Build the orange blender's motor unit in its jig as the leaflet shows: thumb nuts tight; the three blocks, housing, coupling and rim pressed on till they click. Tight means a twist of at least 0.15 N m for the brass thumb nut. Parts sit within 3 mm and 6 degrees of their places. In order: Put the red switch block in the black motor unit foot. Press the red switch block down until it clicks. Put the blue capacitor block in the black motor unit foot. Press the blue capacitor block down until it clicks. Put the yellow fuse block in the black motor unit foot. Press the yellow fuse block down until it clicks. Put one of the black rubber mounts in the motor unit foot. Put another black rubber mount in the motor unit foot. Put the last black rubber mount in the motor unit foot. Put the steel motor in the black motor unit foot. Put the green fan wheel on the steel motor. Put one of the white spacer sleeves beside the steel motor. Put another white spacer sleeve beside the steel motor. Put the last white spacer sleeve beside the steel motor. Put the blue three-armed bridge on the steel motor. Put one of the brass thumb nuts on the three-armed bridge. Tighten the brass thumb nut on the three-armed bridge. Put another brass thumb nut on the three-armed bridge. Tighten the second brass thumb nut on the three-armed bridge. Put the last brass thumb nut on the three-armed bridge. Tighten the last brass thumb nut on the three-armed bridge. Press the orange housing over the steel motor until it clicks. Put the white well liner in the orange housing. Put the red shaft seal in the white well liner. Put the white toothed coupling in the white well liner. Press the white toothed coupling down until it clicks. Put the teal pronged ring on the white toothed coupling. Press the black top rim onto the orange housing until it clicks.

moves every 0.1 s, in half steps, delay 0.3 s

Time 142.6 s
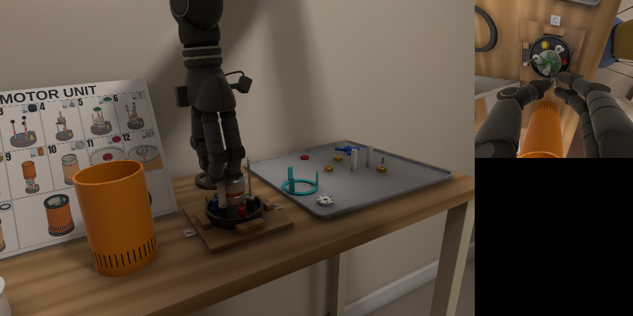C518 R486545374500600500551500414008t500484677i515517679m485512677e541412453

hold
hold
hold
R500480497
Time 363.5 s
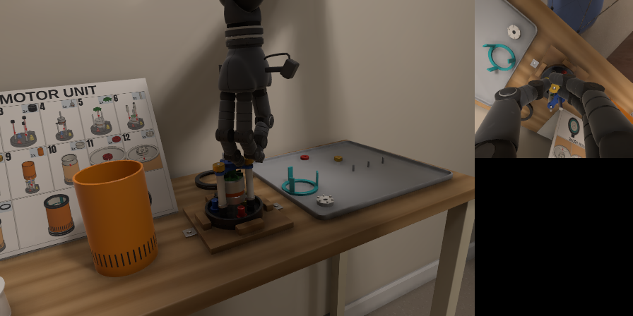C518 R502539380500600499446499416003t500483676i515500672m485518678e559415462

R503498502500422500500m500501500
R500498503500410500500m500499500
R500498503499410502500t500502499m500499500e506480502
R499498502499410502500
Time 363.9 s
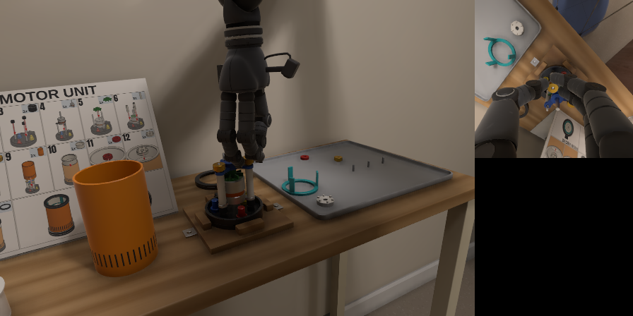C518 R502539380500600500456500410009t500479676i515502672m485519678e558414462

R499496502500410500500
R497496500500410500500e503486500
R496498502500414500500
R497498500500422500500t500498501i500512506m500496500
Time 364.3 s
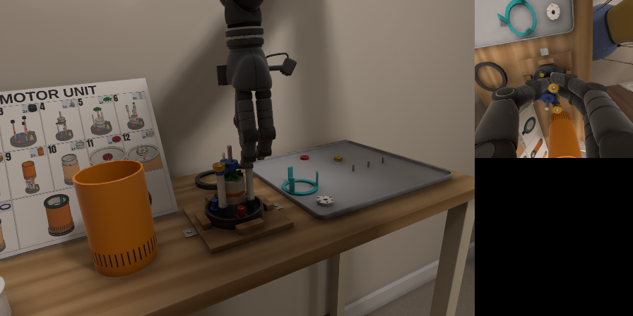C518 R503539381500600500531500405009t500480676i515503672m485519678e559410462

R498496499500450500500t500502500i500509505m500498499
R500498497500480500500t500514495i500498501m500488496
R501498496500504500500t500526487i500483492m500480491e503498502
R502498494500526500500t500527486i500481491m500478490e505498504
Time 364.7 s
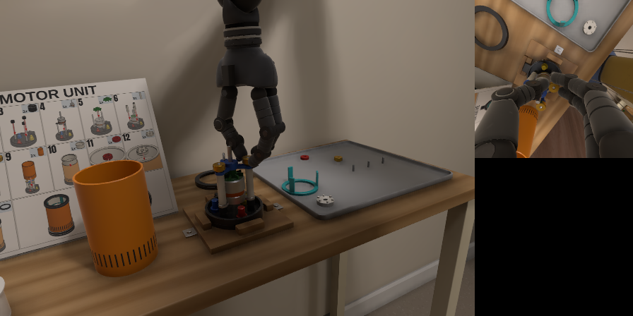C518 R502539382500600500582500443010t500480675i515505673m485519678e558407461

R503498492500554500500m500477490
R507500490500578500500t500522490i500494498
R505500489500590500500t500520491i500496499
R504500488501592498500i500497499m500478490
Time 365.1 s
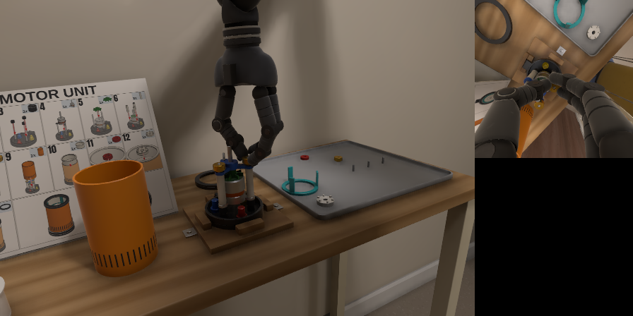C518 R502539382500600500582500443000t500485674i515498671m485517677e558406461

R502500487501592498500t500518492i500498499m500479491
R501500486500592500500t500517493i500499500m500480492e502512501
R499500487500592500500t500516494m500481492e502506501
R499500487500588500500t500515494i500501500e505514504
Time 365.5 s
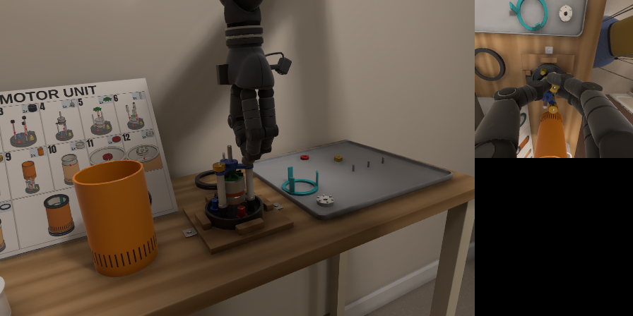C518 R502539382500600500532500405000t500485674i515497671m485517678e559411462

R497500488500578500500t500511496m500486495e506518505
R497500490500552500500t500504499m500495499e506512505
R497500493500522500500t500500499m500501500
R499500494500496500500t500498499i500502500m500502499
